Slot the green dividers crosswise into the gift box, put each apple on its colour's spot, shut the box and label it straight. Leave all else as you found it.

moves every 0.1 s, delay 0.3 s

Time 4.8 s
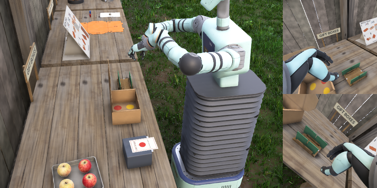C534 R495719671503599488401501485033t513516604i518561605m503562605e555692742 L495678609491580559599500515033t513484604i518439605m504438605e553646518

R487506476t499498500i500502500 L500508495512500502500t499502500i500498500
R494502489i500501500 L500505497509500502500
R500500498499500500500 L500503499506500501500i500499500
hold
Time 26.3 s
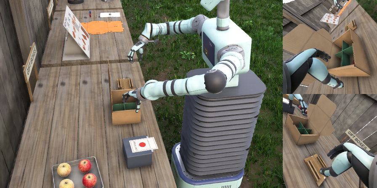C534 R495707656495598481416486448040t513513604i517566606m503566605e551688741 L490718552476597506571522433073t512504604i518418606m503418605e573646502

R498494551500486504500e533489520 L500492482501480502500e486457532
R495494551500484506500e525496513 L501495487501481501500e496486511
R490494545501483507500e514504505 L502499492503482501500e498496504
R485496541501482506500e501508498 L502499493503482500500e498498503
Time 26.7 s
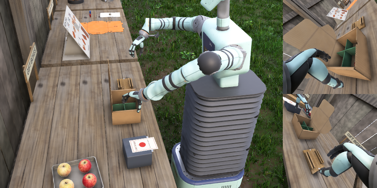C534 R495706673494598480425482437040t513513604i517566606m503566605e565684751 L490718550474596507582526449073t512503604i518418606m503418605e566627514

R482498536501483505500 L501499494503482500500e496499504
R483499529501486505500 L501498496503482501500e495499505
R487499521501490504500 L502498498503483501500e496500503
R495499510501495502500 L502498498503487500500
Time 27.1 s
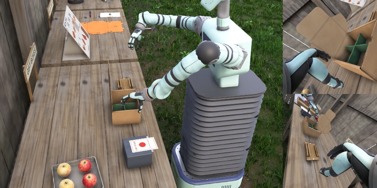C534 R489704693490597478446476420040t513513604i517566606m503566605e568686751 L490717546471596503592529475073t512503604i518418606m503418605e566626515

L502498498502491500500e498503500
hold
hold
hold
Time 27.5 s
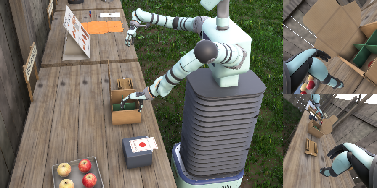C534 R484704701488597477457474413040t513513604i517566606m503566605e565687750 L490717545470595501595530497073t512503604i518418606m503418605e565626515

hold
hold
hold
R501498498
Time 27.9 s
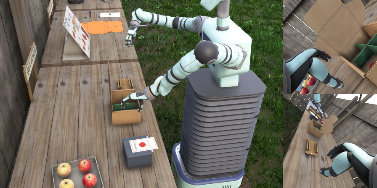C534 R484704701488597477457474413040t513513604i517566606m503566605e565687750 L490717545470595500595530499073t512503604i518418606m503418605e565626515

hold
R502499498
R502499499
hold
hold
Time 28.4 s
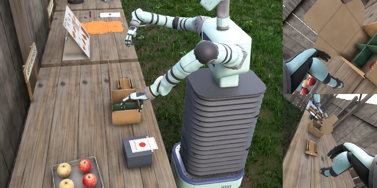C534 R485704700489597477457474413040t513513604i517566606m503566605e565687750 L490717545470595500595530499073t512503604i518418606m503418605e565626515

hold
B500501500
L501498501500499500500
L502499501 B501502499
L502499502 B501503499
L502499502 B501504499
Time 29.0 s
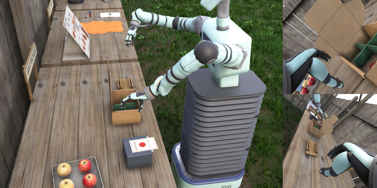C534 R485704700489597477457474413040t513513604i517566606m503566605e565687749 L490717545470595500595530499073t512503604i518418606m503418605e565626515

L502499502 B501504499
L502498503 B501505499
L503498504 B501506499
L503499504 B501506498
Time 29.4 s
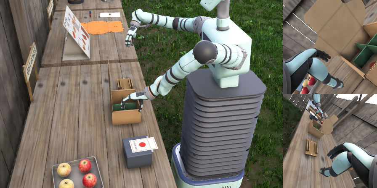C534 R485704699488597477457474413040t513513604i517566606m503566605e565687748 L490717545470595500595530500073t512503604i518418606m503418605e564626514

L502499505 B501507498
L502498506500499500500 B502508498
L503498505 B502508498
L503499505 B502508498
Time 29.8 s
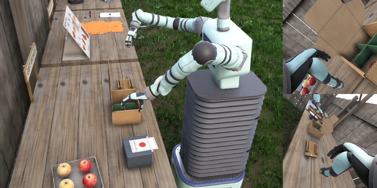C534 R485704697488597477456474414040t513513604i517566606m503566605e566687745 L490717545470595500595530499073t512503604i518418606m503418605e562626513

L503499507 B502509498
L504499507500499501500 B502510497
L504499507 B502510497
L503499507 B503511497
